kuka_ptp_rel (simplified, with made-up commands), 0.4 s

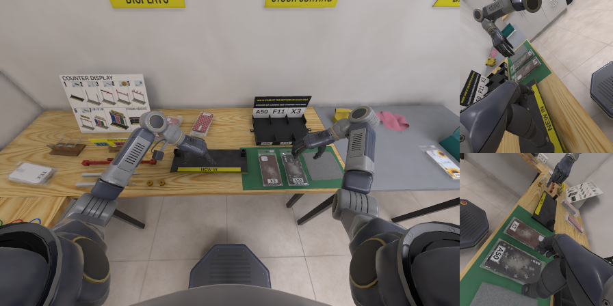R joints 38 49 -19 58 53 -112 -95, 508 -335 99, 0 0 -100, 9 100 0, 73, tips 16 4 125, 21 92 126, 4 93 125, -13 93 122, -28 91 109. L joints 44 49 -63 88 78 -90 -58, 460 124 121, 0 0 -100, 0 100 0, 72, tips 15 12 123, 16 -106 124, 6 -43 74, -10 -40 66, -21 -39 60. Torso joints 602. Base. Head 0 53. Camera 108 0 655, 60 0 -80, 0 -100 0

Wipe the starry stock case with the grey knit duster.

R: PTP_REL {A1 5.91, A2 6.02, A3 4.81, A4 -11.12, A5 -3.65, A6 8.65, A7 4.85}
R: GRIP(59.9)
R: SET_thumb({thumb_x -0.5, thumb_y 2.6, thumb_z 0.1})
R: SET_index({index_x -0.1, index_y -5.7, index_z 0.1})
R: SET_middle({middle_x 0.1, middle_y -5.8, middle_z 0.0})
R: SET_ring({ring_x 0.0, ring_y -7.5, ring_z 0.0})
R: SET_little({little_x 0.0, little_y -2.7, little_z -0.1})
L: GRIP(72.2)
